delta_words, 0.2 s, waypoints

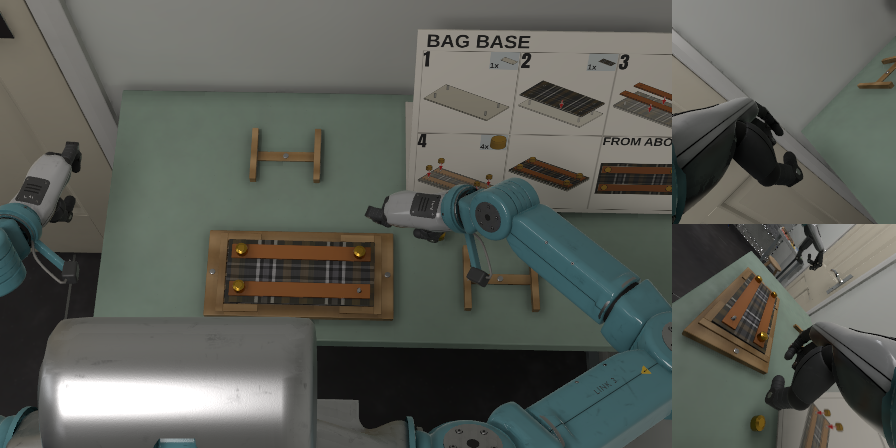R 90 1257 524, -7 98 16, -95 -12 30, 18, tips 17 24 107, 17 70 108, 7 43 74. L -382 1192 567, 8 91 41, -18 42 -89, 19, tips 17 -23 106, 17 -70 108, 6 -43 74. Base. Camera 1310, -1 92 39, 100 1 0

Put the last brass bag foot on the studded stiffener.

R right 31 down 11 away 11 tipnear 5 ccw 7 tipright 3 close 1i500500500m500500500 L right 0 open 1t500500500i500500499m500500500 B500500500
